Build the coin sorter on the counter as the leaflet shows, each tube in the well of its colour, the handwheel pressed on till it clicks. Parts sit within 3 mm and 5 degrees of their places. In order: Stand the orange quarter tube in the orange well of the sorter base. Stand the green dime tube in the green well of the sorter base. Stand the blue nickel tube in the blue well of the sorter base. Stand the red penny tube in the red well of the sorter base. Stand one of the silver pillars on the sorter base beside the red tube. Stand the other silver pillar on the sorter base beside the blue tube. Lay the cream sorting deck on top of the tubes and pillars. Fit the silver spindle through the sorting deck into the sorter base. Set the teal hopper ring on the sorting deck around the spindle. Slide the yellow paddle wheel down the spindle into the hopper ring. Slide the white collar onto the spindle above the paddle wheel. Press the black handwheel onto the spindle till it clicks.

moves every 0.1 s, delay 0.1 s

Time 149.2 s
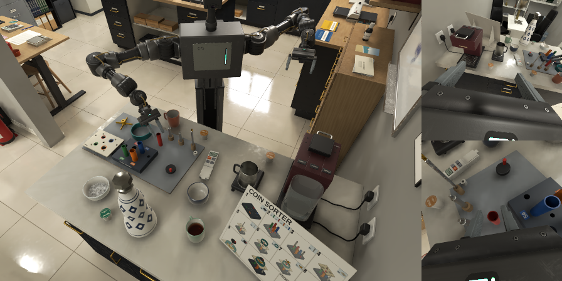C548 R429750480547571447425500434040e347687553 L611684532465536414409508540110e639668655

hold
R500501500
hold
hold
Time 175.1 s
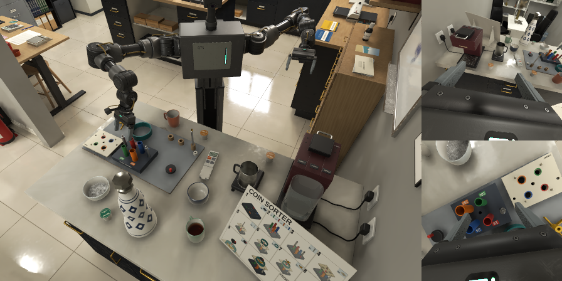C548 R384738470473592472429501570098e362661530 L611684532465536414409508540110e639667655

R477507515506530492500e502488502
R478508515505530492500e499496503
R478509514504530492500e497498505
R478510513503530492500e494502507
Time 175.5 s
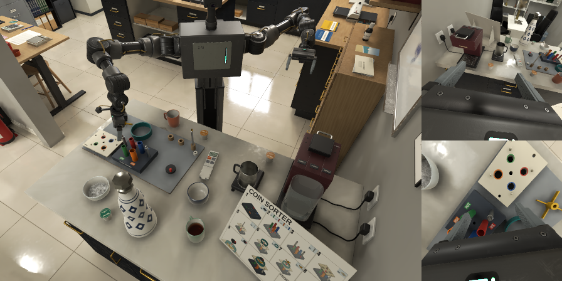C548 R376741476476597490464501593098e363656531 L611684532465536414409508540110e639667655

R479511513502529491500
R479513513501530491500
R479515512500529491500
R479517511499529491500
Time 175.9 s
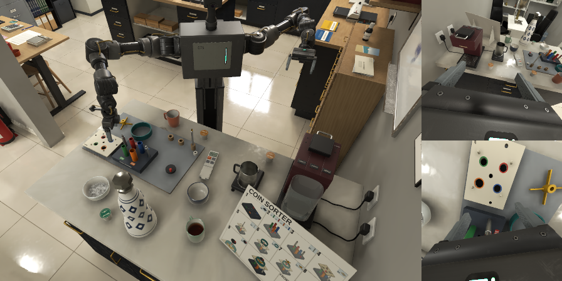C548 R367745481486599500505500600098e359658534 L611684532465536414409508540110e639667655

R480521511498529492500
R483524509498525493500
R486526508498520494500
R492523504498512496500
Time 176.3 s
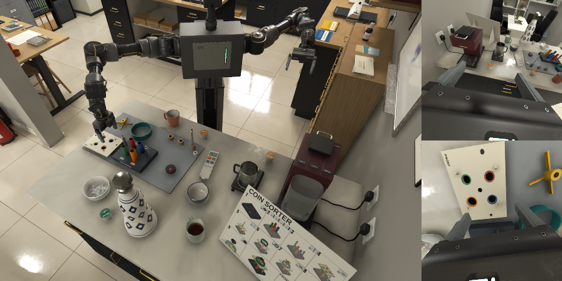C548 R360754485498600501540500591098e354666540 L610684532465536414409508540110e639667655

R496517502
R499509500
hold
R501500500
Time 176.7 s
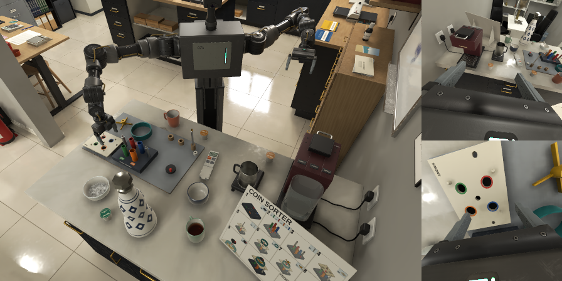C548 R358760486500600500547500588098e352670542 L610684532465536414409508540110e639667655

hold
R500500500
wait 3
R500500500
hold
